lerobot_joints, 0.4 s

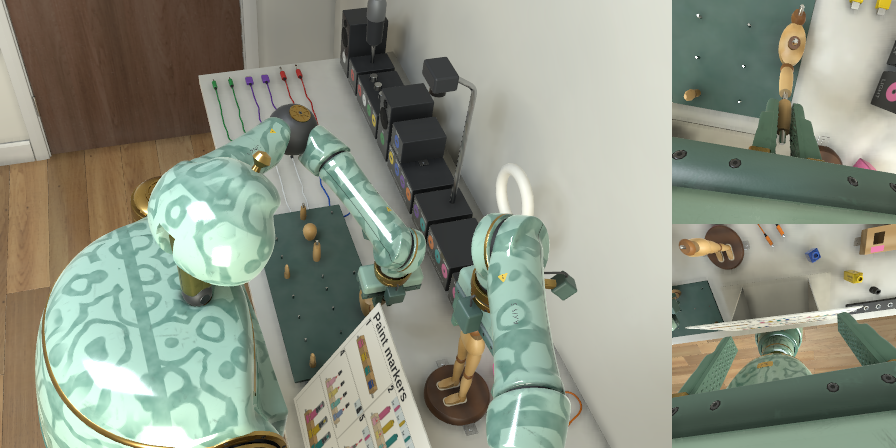R joints 136 33 -101 103 -94 115 -150, 412 -131 455, 0 0 -100, 0 -100 0, 110. L joints 92 40 -106 110 107 -103 11, 437 213 138, 3 23 -97, 100 -9 1, 14. Torso joints 337. Base. Camera 1 -618 1322, 26 64 -72, 94 -33 4
{"right_j1.pos": 136.1, "right_j2.pos": 32.9, "right_j3.pos": -100.9, "right_j4.pos": 102.8, "right_j5.pos": -94.0, "right_j6.pos": 115.3, "right_j7.pos": -150.4, "right_grip.pos": 100, "left_j1.pos": 92.2, "left_j2.pos": 39.6, "left_j3.pos": -106.0, "left_j4.pos": 110.0, "left_j5.pos": 106.6, "left_j6.pos": -103.3, "left_j7.pos": 10.6, "left_grip.pos": 12, "t1.pos": 337.2, "forward.pos": 0.0, "left.pos": 0.0, "turn_left.pos": 0.0}

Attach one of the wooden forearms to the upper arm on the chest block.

{"right_j1.pos": 136.0, "right_j2.pos": 32.7, "right_j3.pos": -100.9, "right_j4.pos": 102.7, "right_j5.pos": -94.0, "right_j6.pos": 115.3, "right_j7.pos": -150.4, "right_grip.pos": 100, "left_j1.pos": 89.8, "left_j2.pos": 40.7, "left_j3.pos": -106.1, "left_j4.pos": 109.0, "left_j5.pos": 103.4, "left_j6.pos": -101.5, "left_j7.pos": 8.6, "left_grip.pos": 0, "t1.pos": 337.2, "forward.pos": 0.2, "left.pos": -0.1, "turn_left.pos": 0.0}
